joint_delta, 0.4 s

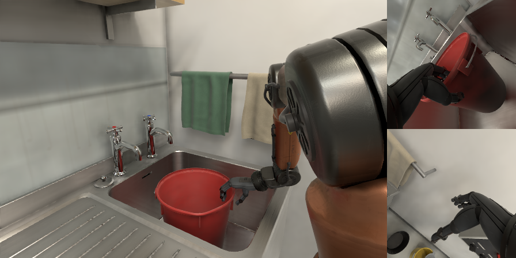R joints -25 28 21 91 -59 60 66, 484 64 1359, 0 0 -100, 100 0 0, 81, tips 13 -10 103, 18 89 104, 3 90 105, -11 90 102. L joints 18 82 -11 73 92 -63 -23, 448 448 851, -7 31 -95, 19 -93 -32, 34, tips 12 -16 104, 18 -62 105, 3 -63 105, -11 -63 102. Torso joints 303. Camera -182 203 1324, 80 51 -31, 53 -85 -1

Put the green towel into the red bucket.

L465391504613501485496518t500509500i500491500m500491500r500491500
